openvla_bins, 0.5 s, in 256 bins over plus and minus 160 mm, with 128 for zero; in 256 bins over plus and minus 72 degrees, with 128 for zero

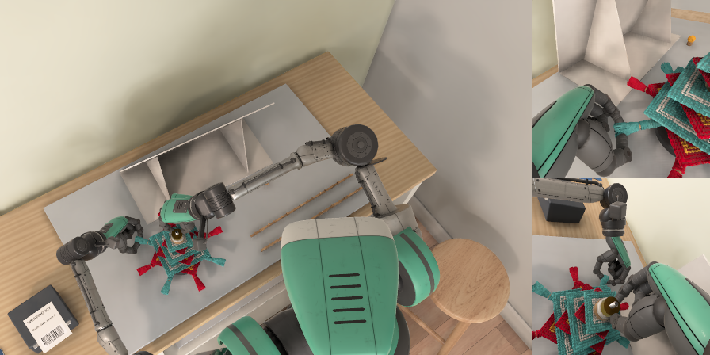R -224 130 1368, -8 46 88, -98 -22 2, 7, tips 13 31 124, 19 61 125, 6 44 65, -10 41 57, -21 40 53. L -343 173 1492, 50 46 73, -9 87 -49, 5, tips 15 -31 107, 18 -57 109, 6 -45 63, -10 -43 55, -22 -42 51. Base. Camera 2261, 8 -47 -88

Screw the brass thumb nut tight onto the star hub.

129 129 127 124 148 166 0 123 127 129 128 128 128 128 129 127 127 129 127 128 129 127 128 128 128 128 128 128 0 128 128 128 128 128 128 128 128 128 128 128 128 128 128 128 128 128 128
